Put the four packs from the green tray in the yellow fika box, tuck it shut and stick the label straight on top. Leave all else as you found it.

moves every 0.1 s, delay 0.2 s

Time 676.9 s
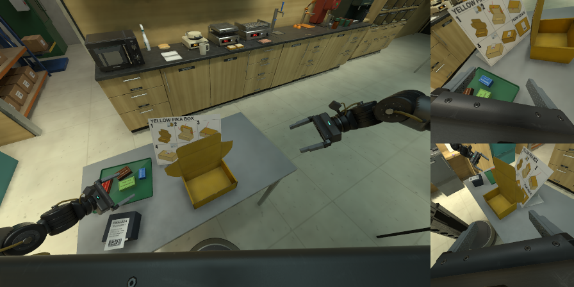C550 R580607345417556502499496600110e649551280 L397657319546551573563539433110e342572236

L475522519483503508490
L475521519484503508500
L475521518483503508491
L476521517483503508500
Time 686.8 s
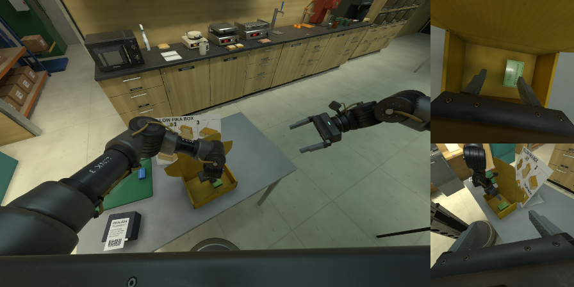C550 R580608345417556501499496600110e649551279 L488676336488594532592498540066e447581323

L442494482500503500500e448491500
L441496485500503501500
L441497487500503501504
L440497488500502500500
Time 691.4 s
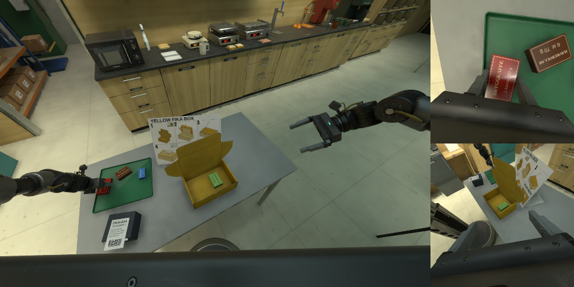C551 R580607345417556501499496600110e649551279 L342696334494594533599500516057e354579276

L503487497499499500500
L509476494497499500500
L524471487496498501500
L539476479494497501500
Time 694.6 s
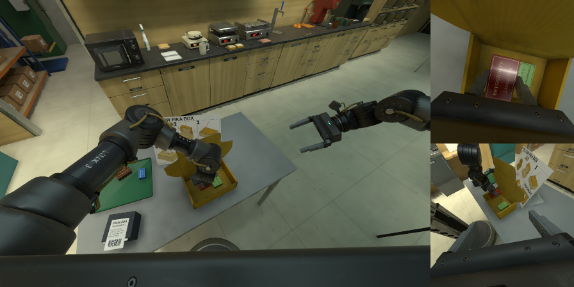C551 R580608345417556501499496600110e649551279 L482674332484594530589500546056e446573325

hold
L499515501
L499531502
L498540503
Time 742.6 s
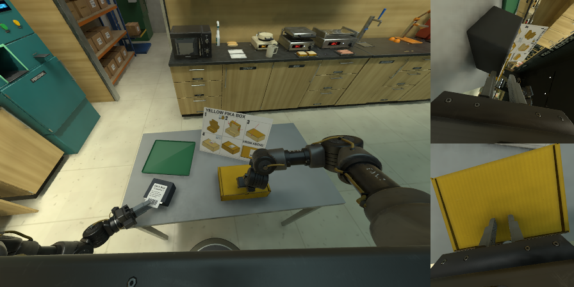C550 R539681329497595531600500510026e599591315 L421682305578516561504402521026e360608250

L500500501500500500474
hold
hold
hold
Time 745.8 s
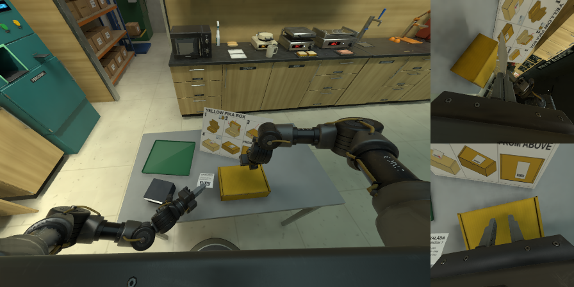C551 R542663349497594534600499510026e601577319 L490664321566521572500404528000e385623270

L557498510498496500500e557519508
L556498510498496500500e558516507
L557498510498496500500e560513505
L556499510498495501500e561510502
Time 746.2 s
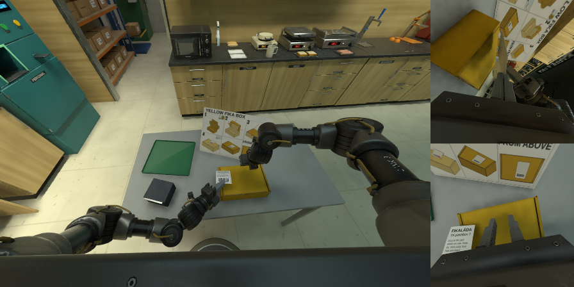C550 R542663349497594534600499510026e601578320 L513663325562523575499405530000e406632273

L555500510498495501500e561506500
L547502508498496501500e554503498
L538503506498496500500e545501496
L520503503
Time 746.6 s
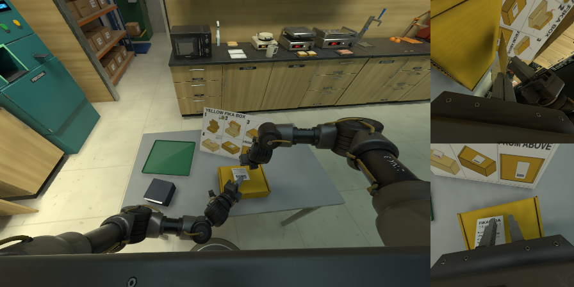C551 R542663349497594534600499510026e601577319 L535663329557525578498405533000e431636275

L507501501
hold
hold
hold
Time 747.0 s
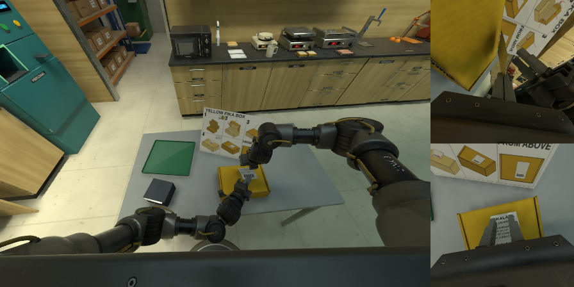C550 R541663349497594534600499510026e601577320 L543664330555527579497406534000e443636274

R500515500 L499512500
R500530501500500501500e499516495 L499523499500500501500
R500539500 L499527495
R500536501 L500523492
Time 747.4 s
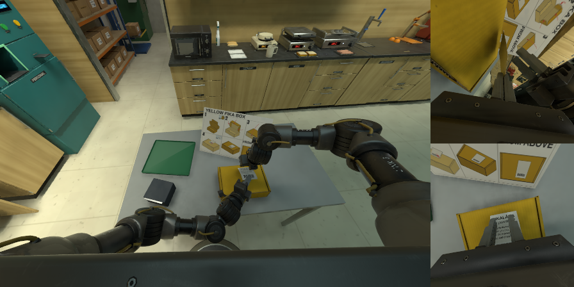C550 R541667349497594534600499510026e601578319 L542667330555527579497406534000e443636273

R500528499 L501520492
R500519499 L501518493
R500509500 L500511496
hold
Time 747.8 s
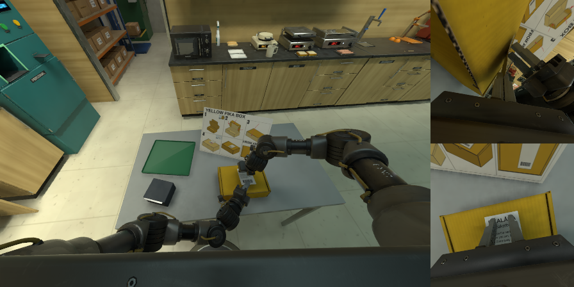C551 R541680349497594534600500510026e600586317 L543676328555527579497406534000e445638269

hold
R500503500500501500500
hold
hold
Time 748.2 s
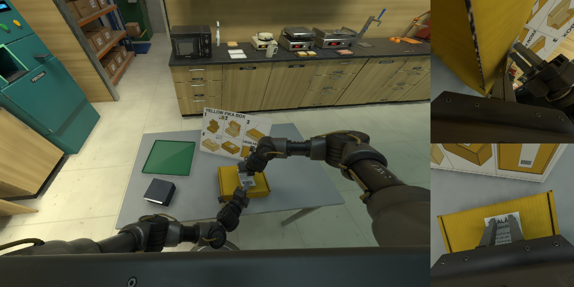C550 R541681350496594534600500510026e600588316 L543678327555527579497406534000e446639268

hold
L499500500500499500515
hold
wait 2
L500501499
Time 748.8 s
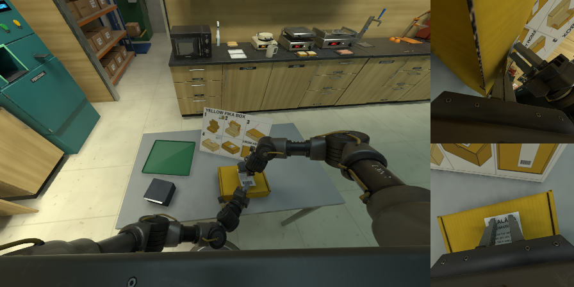C550 R541680350497594534600500509026e600588316 L543678327554527580497406534006e446639268

hold
L497500496
L493497489
L487494482
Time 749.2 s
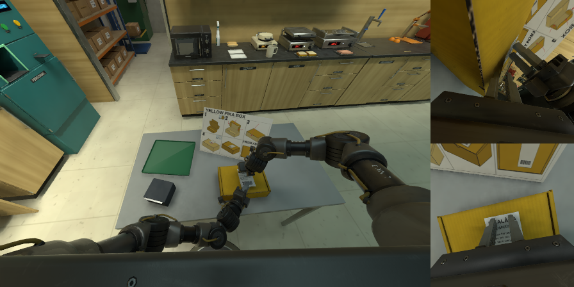C550 R541680350497594535600500509026e600588316 L543678328554526580497406533015e447639267

L483490478
R500498497 L477487477500500500505
R500489492 L469484477e466502496
R501486484 L462480479500500500512
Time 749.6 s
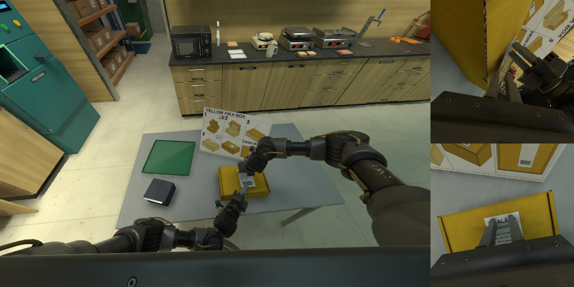C550 R541680350497594535600500509026e600588317 L538675321554527580497406534015e441640265

R502494476 L458477481
R502507475 L456476481500500499506
R501514486 L455476481
R501513496 L455476482501500500507e458493491
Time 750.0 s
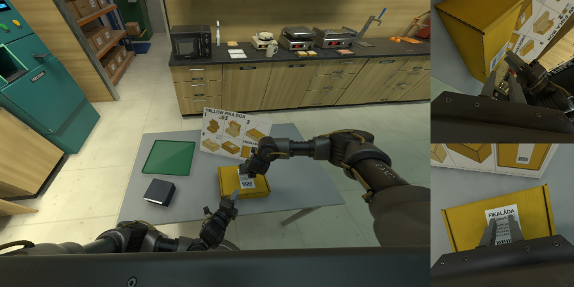C551 R542677343497594534600500509026e602587315 L524668312554528579498406534027e426641263

L455477483
R500497497 L464481487
R501487492 L480490493e481498488
R502484485
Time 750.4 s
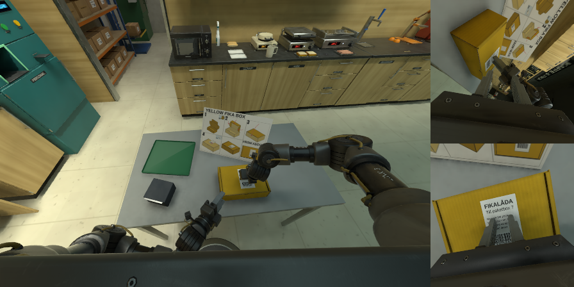C550 R542681340497594535600500509026e602590314 L506658305555528579498406534040e409638259

R503494476 L501499500
R503508476
R502516485
R500515496
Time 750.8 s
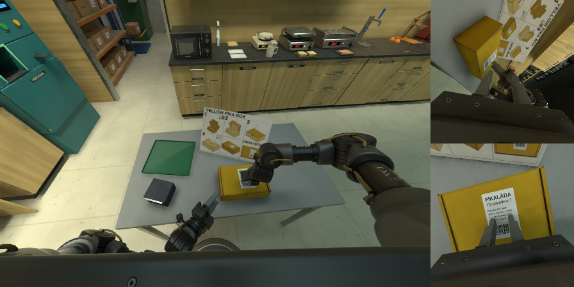C551 R543677334497594534600500509026e604588314 L501656303554527579498406534040e404637256

hold
hold
hold
hold
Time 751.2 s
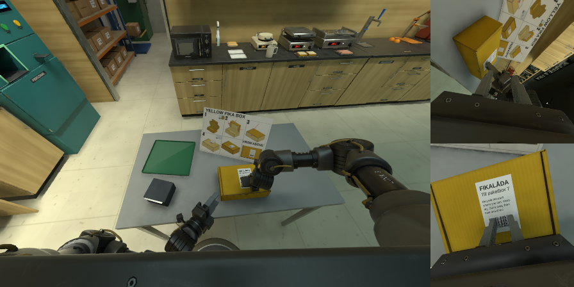C550 R543681331497594535600500509026e604592312 L501656303554527580497406534040e404638257

hold
L500500501
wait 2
R500491500
R502478499e501485507
R506470500e505478508
R512470498500500500504e510477505 L500500500
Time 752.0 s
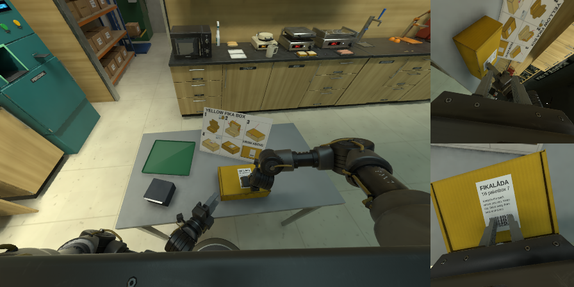C551 R543679330497594534600500509026e604591312 L501656303554527579497406534040e404638256

R523472495
R533474494500500500508
R541476494
R544479493500500500503
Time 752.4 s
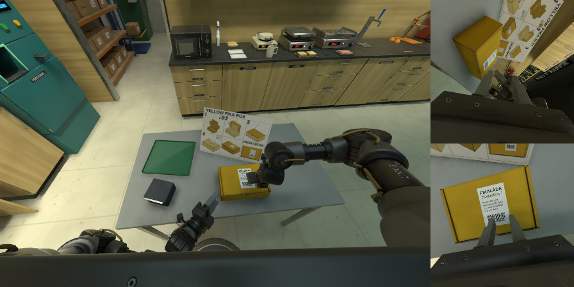C551 R550667329497594535600500509034e609583314 L502656303554527579497406534040e404637256

R546480492
R546480492499500500503
R545479492
R542480493
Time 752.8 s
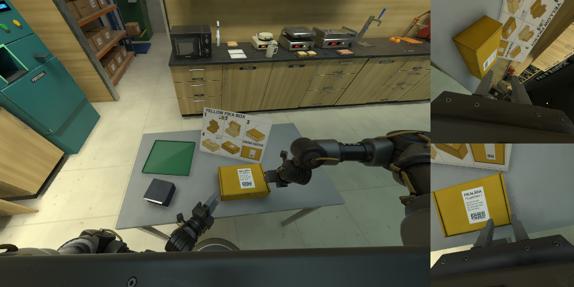C551 R567659326496594535600501509040e626575304 L501656303554527579497406534040e404637256

R527488495
R511496499
R501500501
hold
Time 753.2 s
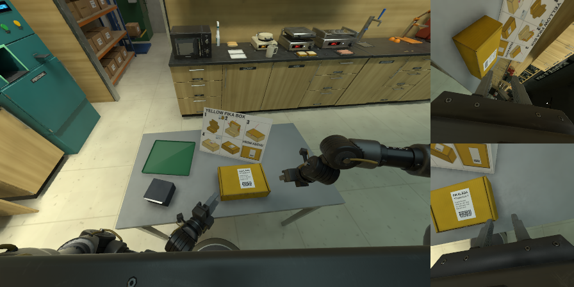C550 R581652324496594534600501509040e641568290 L501656303554527579497406534040e403638257

hold
hold
hold
hold
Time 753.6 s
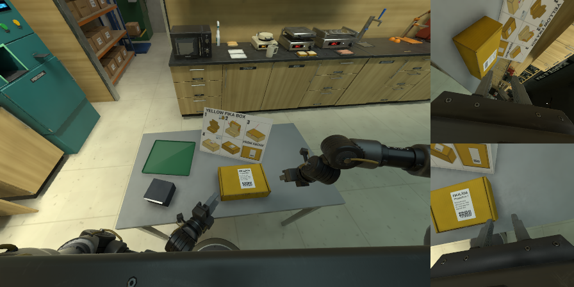C551 R582652324496594534600501509040e642567289 L502656303554527579497406534040e404637256

hold
hold
hold
hold
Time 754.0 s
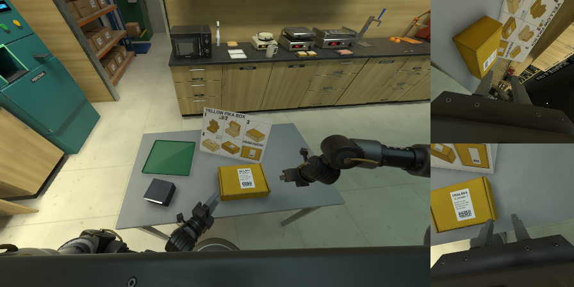C551 R581652324496594534600501509040e642567289 L502656303554527579497406534040e404637256

hold
hold
hold
hold
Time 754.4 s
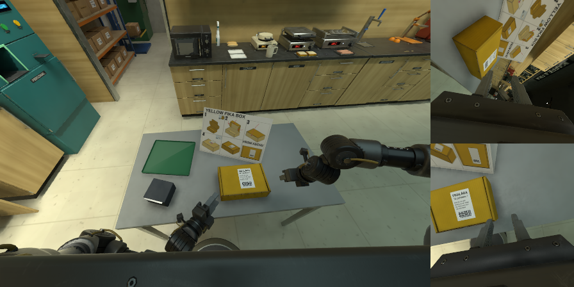C550 R581652324496594534600501509040e642567289 L501656303554527579497406534040e404638256

hold
hold
hold
hold
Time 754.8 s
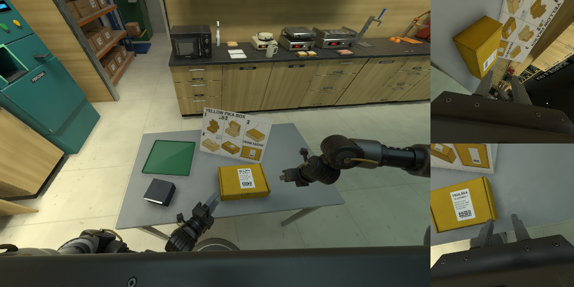C551 R581652324496594534600501509040e642567289 L502656303554527579497406534040e404637256

done
